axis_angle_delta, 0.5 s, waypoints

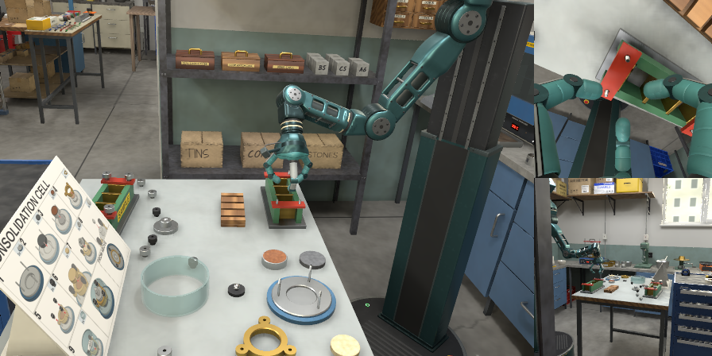R 470 -203 964, -3 0 -100, -58 -81 1, 50, tips 0 -34 138, 29 17 138, -29 17 138. Base. Camera 1350 610 1538, -63 -65 -42, -74 67 7

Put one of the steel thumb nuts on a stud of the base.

position: 0.0 0.0 0.0; gripper: 14.8; thumb: 0.0 -5.0 1.5; index: 4.4 2.5 1.4; middle: -4.5 2.6 1.5
base: 0.0 0.0 0.0
